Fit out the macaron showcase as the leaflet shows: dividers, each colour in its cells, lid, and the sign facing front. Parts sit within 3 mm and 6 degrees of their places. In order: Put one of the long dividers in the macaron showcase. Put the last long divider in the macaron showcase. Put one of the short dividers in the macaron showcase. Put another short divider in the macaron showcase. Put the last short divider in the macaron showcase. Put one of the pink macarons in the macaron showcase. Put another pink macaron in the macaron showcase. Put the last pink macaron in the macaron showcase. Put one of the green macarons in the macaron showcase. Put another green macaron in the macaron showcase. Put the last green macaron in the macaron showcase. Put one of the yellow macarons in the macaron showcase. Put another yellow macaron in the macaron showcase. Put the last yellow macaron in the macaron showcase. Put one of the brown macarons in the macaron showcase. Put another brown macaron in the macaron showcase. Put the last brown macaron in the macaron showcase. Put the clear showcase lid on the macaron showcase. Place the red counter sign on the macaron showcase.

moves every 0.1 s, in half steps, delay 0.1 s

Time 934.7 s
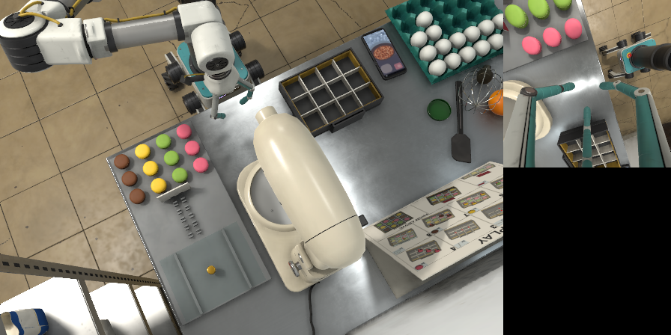C574 R475771371502600504536496593058t500465699i531518699m469518699e382691372

R379500472496474504500e388542535
R384506475497478503500e397548538
R400516478497482503500e409548536
R420528483497486503500
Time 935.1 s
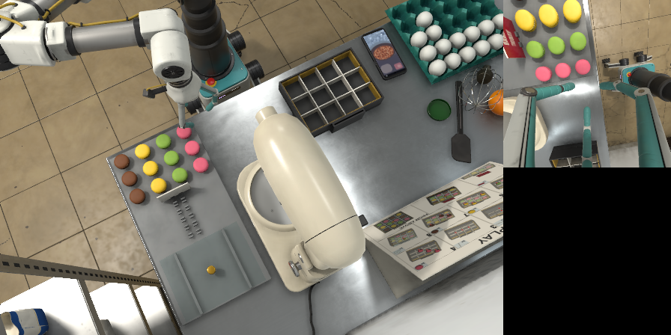C574 R453771365501600501521498598058t500465699i531518699m469518699e362698378

R449536491497490503500
R474540495
R492538500
R500534503
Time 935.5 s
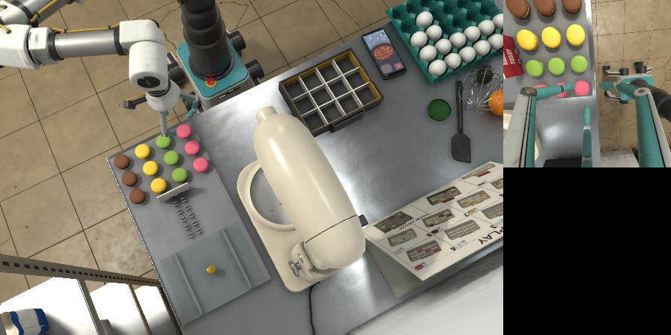C574 R442777362500600500514500599058t500465699i531518699m469518699e353705382

R502524504
R502516504
R500510503
hold
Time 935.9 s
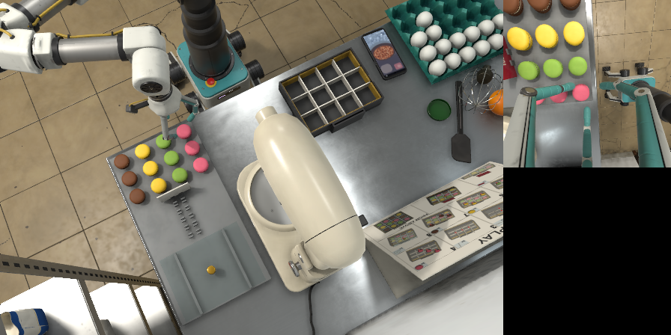C574 R442783362500600500514500599058t500465699i531518699m469518699e352707381

hold
hold
R503508503
R504518501
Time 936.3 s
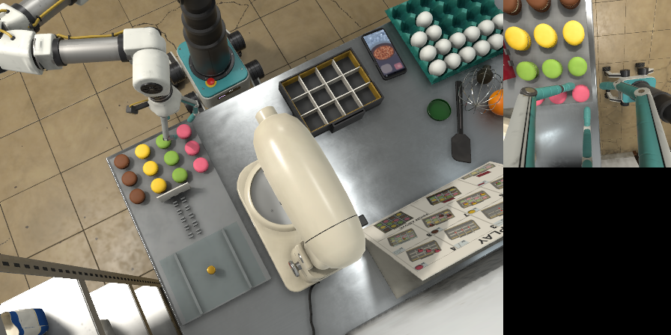C574 R441784362500600500514500599058t500465699i531518699m469518699e352708381

R504524501
R503522503
R502516504
R500510503
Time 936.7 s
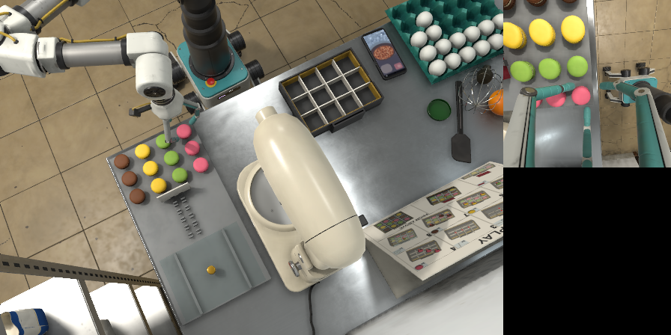C574 R442788362500600500514500599058t500465699i531518699m469518699e353709381

hold
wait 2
Rt500503500i498499500m502499500
Rt500505500i496498500m504498500
Rt500505500m504498500
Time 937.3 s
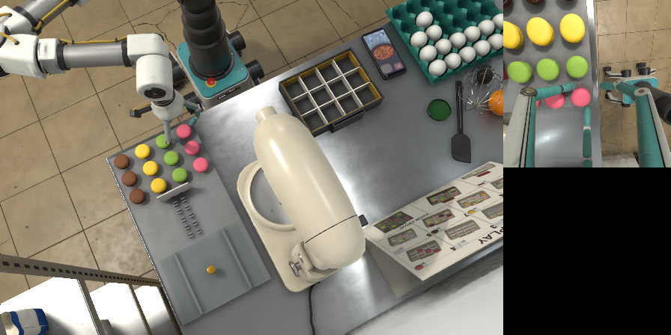C574 R442789362500600500514500599057t500466699i530517699m469518699e353710380

Rt500505500i496498500m504498500
Rt500503500i496498500m504498500
Rt500503499i496498499m504497499
Rt500503499i497498499m504496499
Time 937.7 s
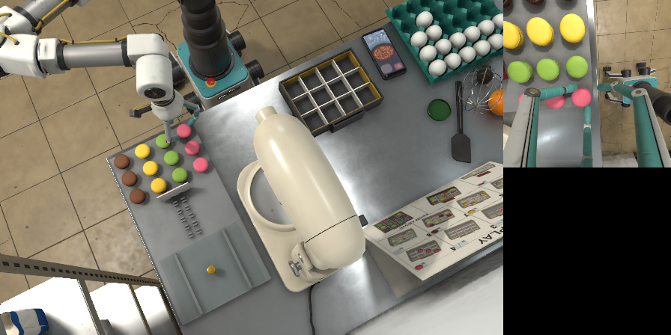C574 R442789362500600500514500599046t500471700i525515699m474516699e353710380

Rt500505499i496498499m505495499
hold
hold
hold
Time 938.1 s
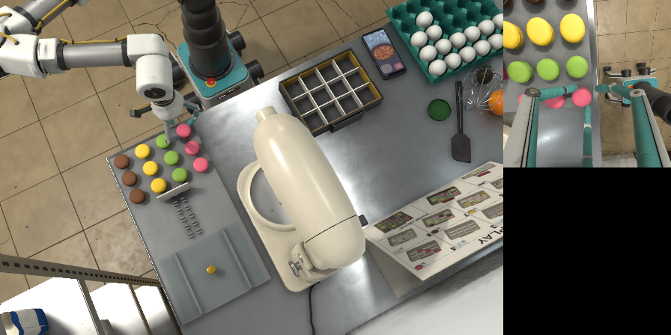C574 R442789362500600500514500599042t500473699i521512698m474516699e353710380

R502492504
R502482504
R502466504
R503450503e495478509
R516432504500498500500
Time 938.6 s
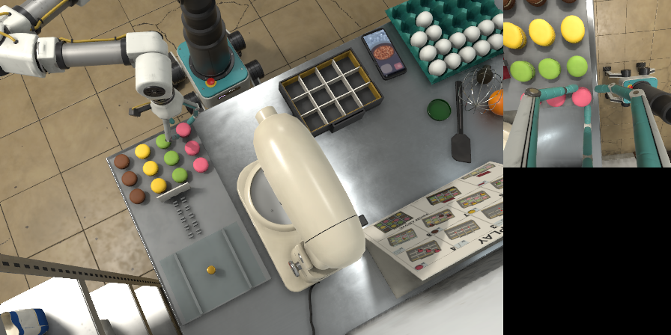C574 R442787362500600500514500599041t500473699i520512698m474516700e353709381

R534420507500496500500
R567428516500494500500
R598444520500492500500
R621466525500490500500e607448461
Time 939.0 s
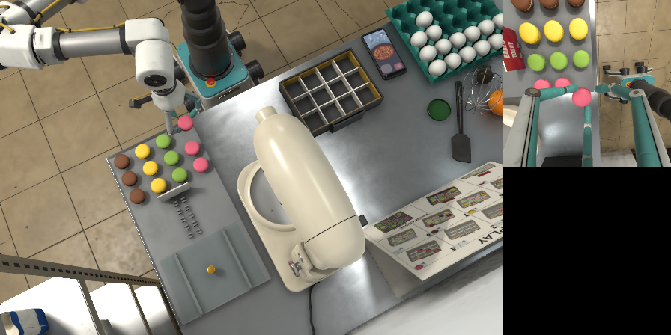C574 R447775363500600500512500599041t500473699i520512698m474516700e357702380

R631484526500490500500e617454462
R635492527500490500500e625462466
R635496527500490500500e625472471
R635496527501490499500e624478478
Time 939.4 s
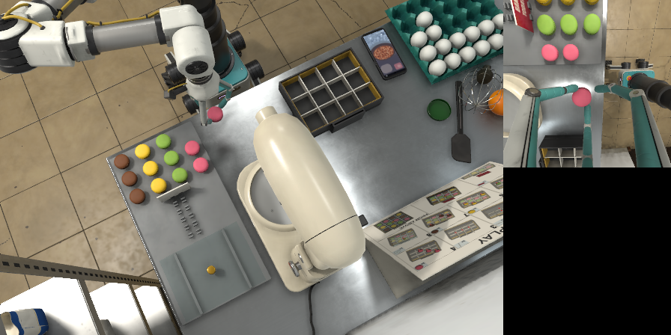C574 R469770367499600500506500600041t500473699i520512698m474516700e379692373

R635496527500488497500e624486484
R633494527500488497500e624492490
R633496527499488499500e624498495
R634496526499488499500e629496505
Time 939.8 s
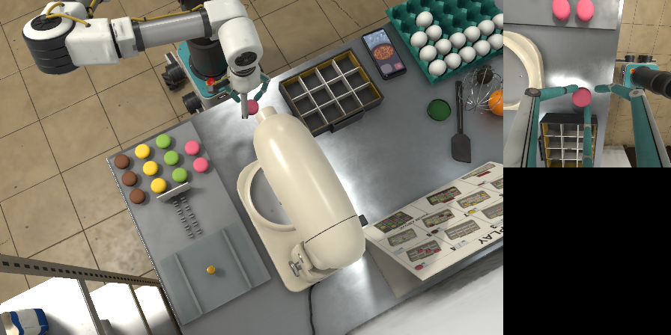C574 R493770371499600500499500600041t500473699i520512698m474516700e403689370

R635496527499488499500e626502511
R635496527500488497500e624508517
R634496529500488497500e624514522
R634496526499488499500e624518531
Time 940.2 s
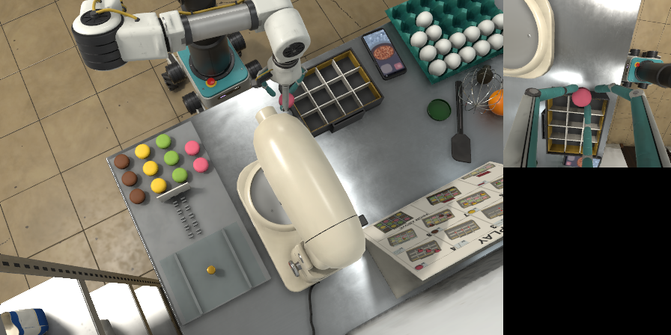C574 R517770376499600500492500600041t500473699i520512698m474516700e426688371

R634494526499490499500e625520539
R633496528499490499500e628524548
R633496528499490499500e625530556
R630498528499492499500e624534566
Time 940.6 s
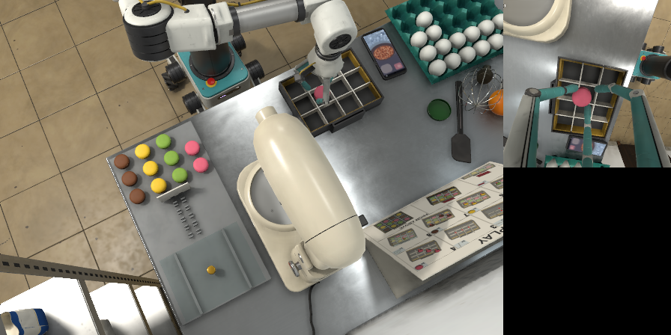C574 R541769380499600500485499599041t500473699i520512698m474516700e449691378

R621500525499492499500e619538572
R606502521e605538572
R586506519500496497500m505494498e585538565
R559516513e563534547
